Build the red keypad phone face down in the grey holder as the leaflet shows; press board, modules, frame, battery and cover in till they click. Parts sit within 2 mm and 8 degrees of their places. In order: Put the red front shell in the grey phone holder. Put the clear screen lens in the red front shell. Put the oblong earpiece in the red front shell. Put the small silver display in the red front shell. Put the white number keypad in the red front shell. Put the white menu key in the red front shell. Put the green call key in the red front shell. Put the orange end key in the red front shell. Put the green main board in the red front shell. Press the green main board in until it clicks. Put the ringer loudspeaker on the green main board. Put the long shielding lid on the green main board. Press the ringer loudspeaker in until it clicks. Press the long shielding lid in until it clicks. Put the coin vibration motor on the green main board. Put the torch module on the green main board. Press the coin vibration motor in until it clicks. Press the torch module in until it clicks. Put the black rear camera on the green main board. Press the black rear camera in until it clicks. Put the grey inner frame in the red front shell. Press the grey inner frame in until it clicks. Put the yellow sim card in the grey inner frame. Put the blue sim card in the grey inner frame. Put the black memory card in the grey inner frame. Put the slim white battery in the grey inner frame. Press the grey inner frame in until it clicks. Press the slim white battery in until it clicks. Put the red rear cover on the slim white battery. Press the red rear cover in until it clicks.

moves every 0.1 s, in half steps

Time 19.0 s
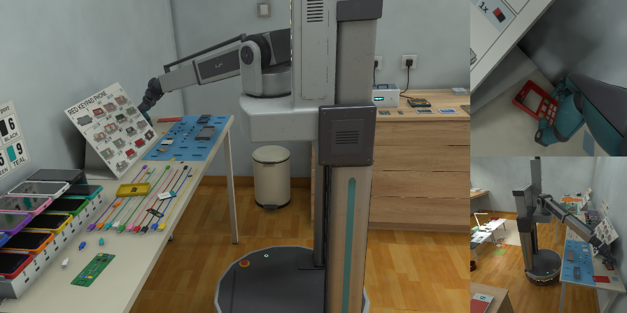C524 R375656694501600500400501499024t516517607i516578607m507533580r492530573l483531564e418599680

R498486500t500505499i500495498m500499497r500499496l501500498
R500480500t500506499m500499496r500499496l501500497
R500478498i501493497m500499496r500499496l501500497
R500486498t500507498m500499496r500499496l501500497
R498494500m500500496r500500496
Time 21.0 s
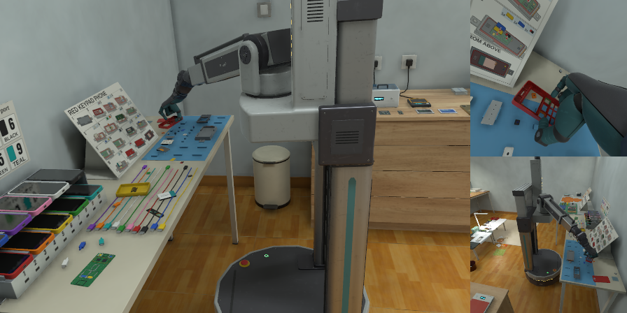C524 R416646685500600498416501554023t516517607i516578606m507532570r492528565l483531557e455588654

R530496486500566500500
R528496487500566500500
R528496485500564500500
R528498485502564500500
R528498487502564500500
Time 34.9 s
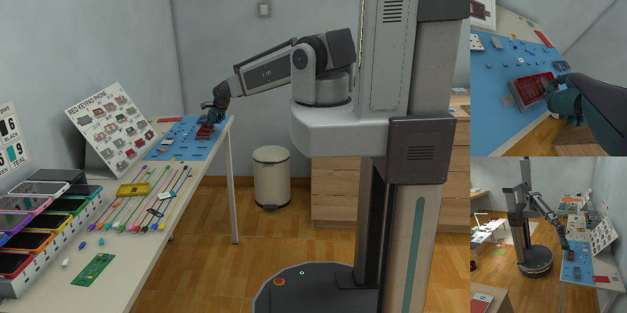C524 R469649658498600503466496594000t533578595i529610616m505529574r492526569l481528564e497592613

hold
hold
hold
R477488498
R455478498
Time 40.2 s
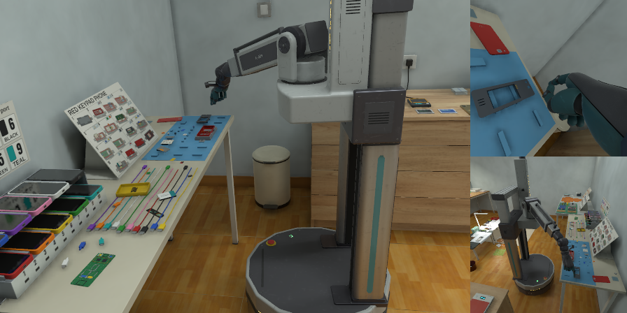C524 R468644728499600503466497594000t533578595i529610616m505529574r492526569l481528564e495587682

B507447501
B506453501
B504461500
B503471500
B502481500
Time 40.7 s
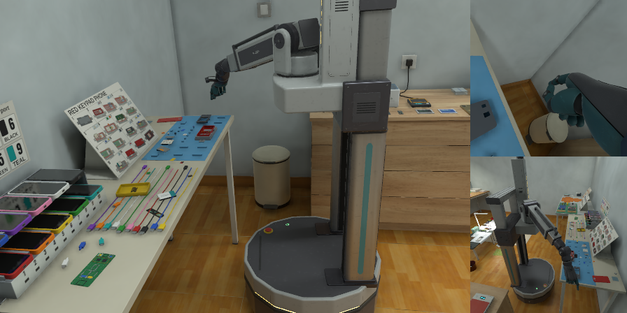C524 R467644752499600503466497594000t533578595i529610616m505529574r492526569l481528564e494587706

B501491500
hold
hold
hold
hold
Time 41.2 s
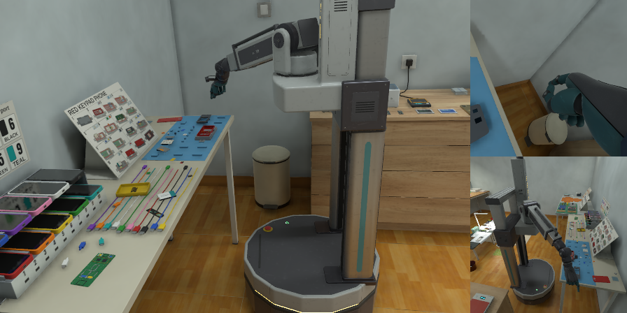C524 R467644754499600503466497594000t533578595i529610616m505529574r492526569l481528564e494587708

hold
hold
R464500495497482493500
R431500489493464485500
R408500485492452479500
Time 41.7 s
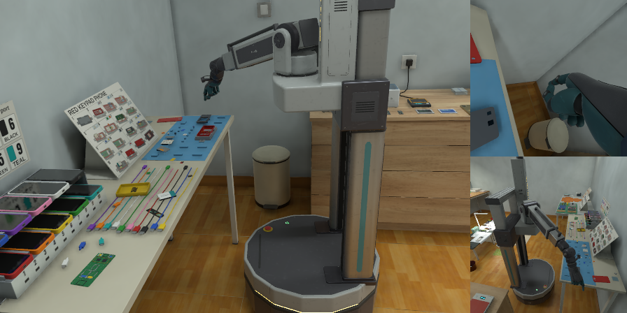C524 R457644752507600500450503587000t533578595i529610616m505529574r492526569l481528564e488586710

R395498483493444475500
R393498482495442472500
R392498480497442474500
R392500480501440475500
R394500479503440475500
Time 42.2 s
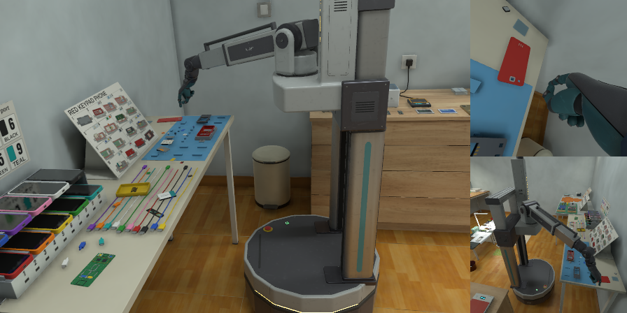C524 R429644747530595509415522548000t533578595i529610616m505529574r492526569l481528564e460584716

R396498479505440475500
R398500477508440476500
R402502478510442480500
R406500479511444482500
R428500483510456486500
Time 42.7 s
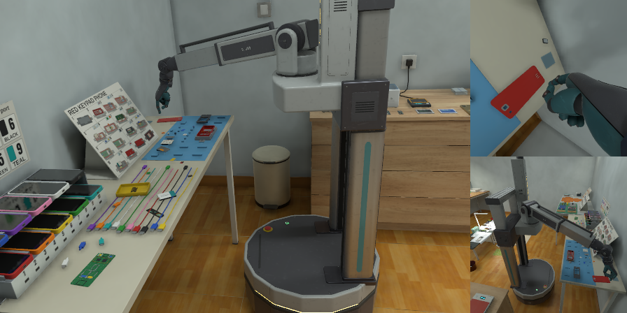C524 R403643742537585537408540501000t533578595i529610616m505529574r492526569l481528564e431584713

R451500489506470491500
R475500495503484495500
hold
hold
hold
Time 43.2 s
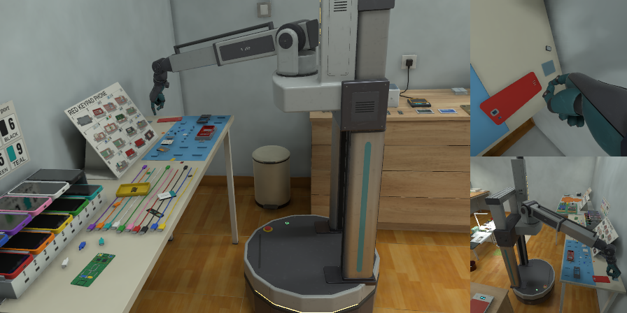C524 R398643741536583542410543492000t533578595i529610616m505529574r492526569l481528564e425584712

hold
hold
R500500502
hold
R500500500
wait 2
Rt501501500i500502499m500500501
Rt509506497i499510494m500504517r499502505l501500502
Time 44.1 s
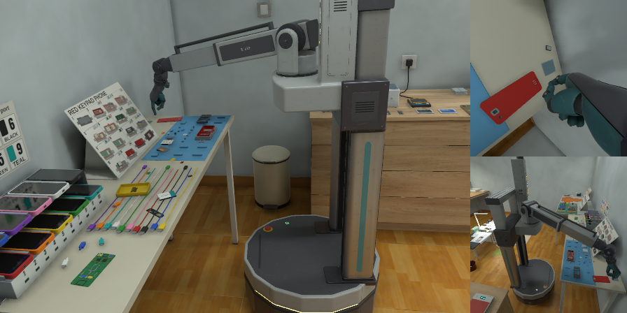C524 R399643741536583542410543492000t533578595i529610616m505529574r492526569l481528564e425584712

Rt518513494i498517490m499543547r497521537l497507518
Rt520519487i498525481m499597538r492569549l487534537
Rt515521481i498518485m499608509r492605522l479573527
Rt506516481m500582479r493596489l482583500
Rt501508490i500505494r497555474l489557486
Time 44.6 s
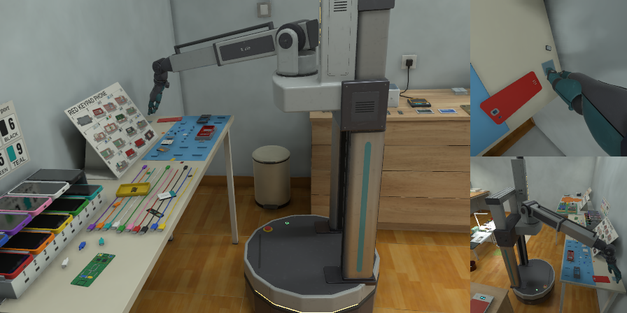C524 R399643741536583542410543492020t558602576i527636597m504637609r483623609l462593600e425584712

Rt498502498i500504495l498523486
Rm500504495l501506494
R498510488502500502500r500502498l501503496
R496528468504498501500l500504495
R497534462504498501500
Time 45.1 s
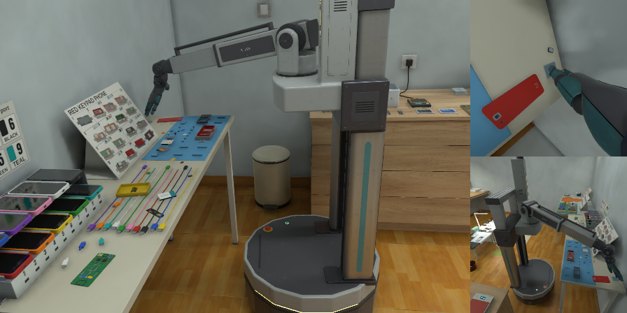C524 R398646738535583544410542493026t555604574i527640592m504649597r482642593l461618583e425586709

R499530472
R499522482502498500500
R499516492
R504510509500500500500
R512504530
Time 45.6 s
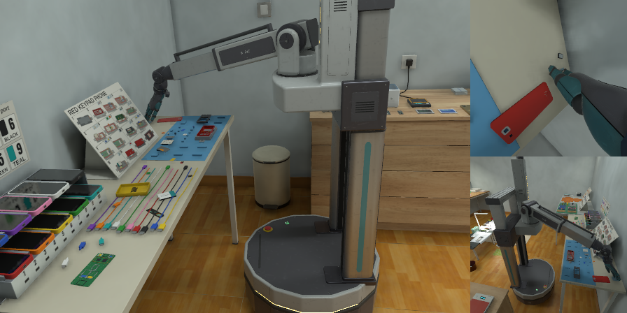C524 R399652735535582545410542493026t555604574i527640592m504649597r482642592l460620581e426592705

R516502544
R519500545
R521500547500502500500i500499501
R521500547i500500501
R526500542
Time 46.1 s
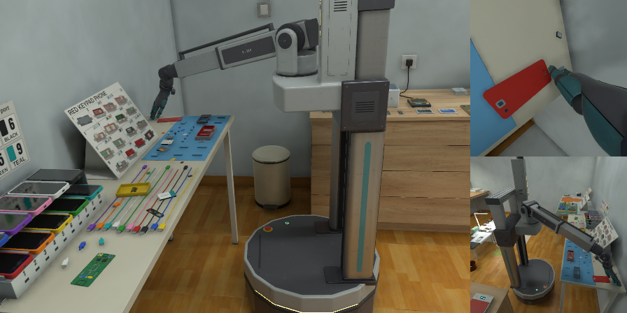C524 R404652747535582545409542493026t555604574i527640592m504649597r482642593l460620581e430592716

R536500528
R545500514i500501499
R549500503i501500500
R551500500i500500499
R551500498
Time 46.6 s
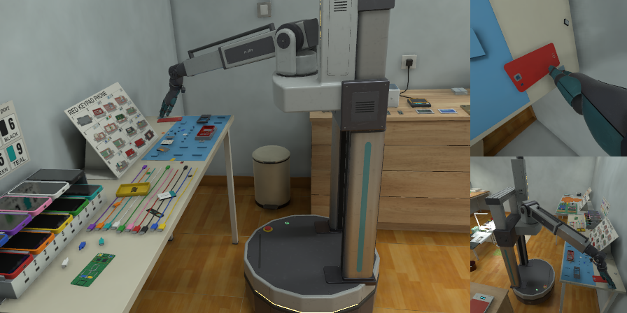C524 R416652751535582545409542493027t555604574i527641591m504649597r482642593l460620581e442591719

R551500498i500499501
R553500498
R549500499
R543500500
R531500500
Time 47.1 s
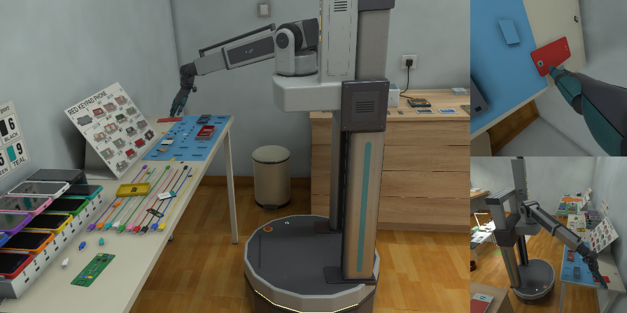C524 R430652751534582545409542493026t555604574i527640592m504649597r482642593l460620581e455591718

hold
R500498498
hold
R498498500
hold
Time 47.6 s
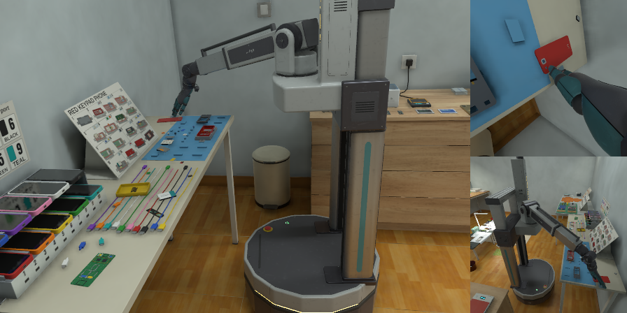C524 R432652751535582545409542493026t555604574i527640592m504649597r482642593l460620581e456591717

R500498500
hold
R498490502
R498478511
R496474531
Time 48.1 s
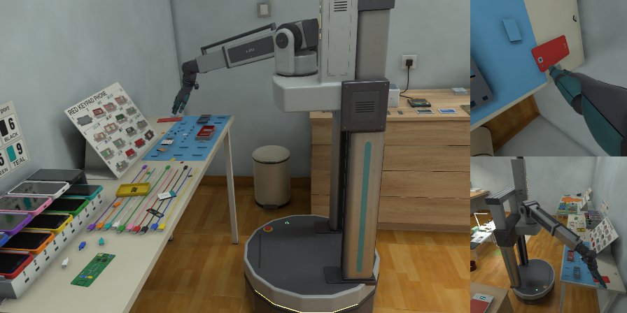C524 R432648753535582545409542493026t555604574i527640592m504649597r482642593l460620581e456589718

R493476558
R495482568
R494486556
R496490533
R499496515
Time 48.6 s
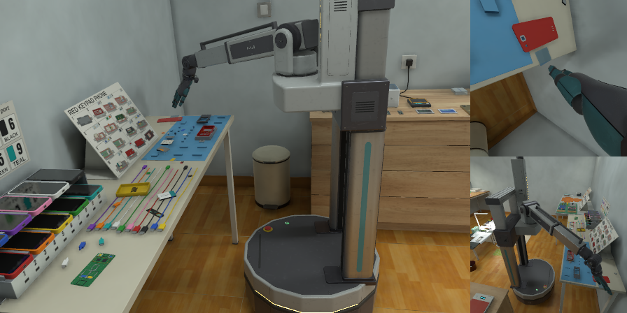C524 R431644766535582545409542493026t555604574i527640592m504649597r482642593l460620581e454585731

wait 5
R498500498
hold
R498500498
hold
hold
R500508478496496499500
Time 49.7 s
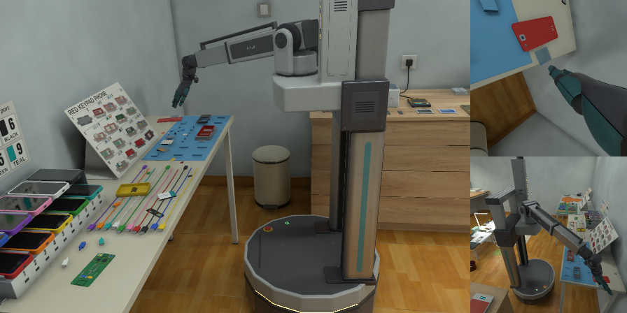C524 R430644766535582545409542493026t555604574i527640592m504649597r482642593l460620581e454585732

R501518453494494499500
R503524442491494498500
R504524444489494498500
R500520459492496500500
R499516476496498499500
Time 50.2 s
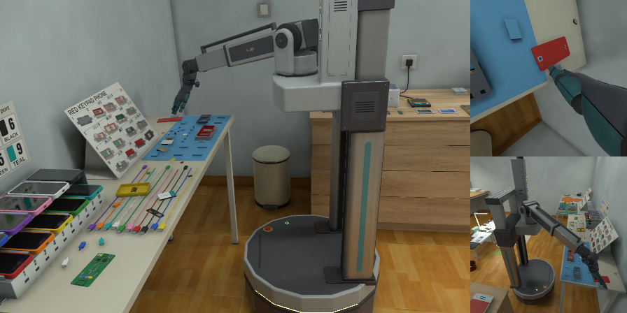C524 R431650753533585541410542485026t555604574i527640592m504649597r482642593l460620581e455589723

R498512490
R499510496
R499506496500506500500
R501502494500514500500
R503502493500520500500
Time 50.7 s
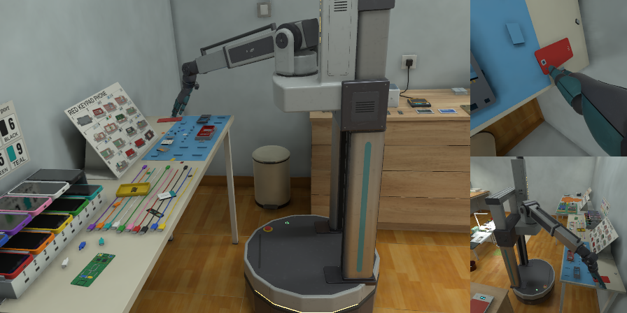C524 R432652751535585538410542489026t555604574i527640592m504650596r482642593l460620581e455590722

R502502491500522500500m500501500
R500500492500518500500
R499500496500512498500m500499502
R500500498500506498500m500500501
hold
